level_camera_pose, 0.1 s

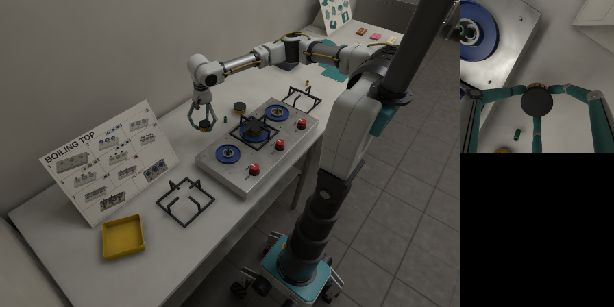R -103 848 944, 1 100 -1, -76 2 65, 44, tips 0 -29 198, 23 15 199, -25 14 199. Base. Camera 946, 1 73 68, 100 -1 0
R474712486501600499424502565044t500500500i500500500m500500500 B500500500

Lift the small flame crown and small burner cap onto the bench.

R471725491501600500424500565029t500519495i475485491m525484491
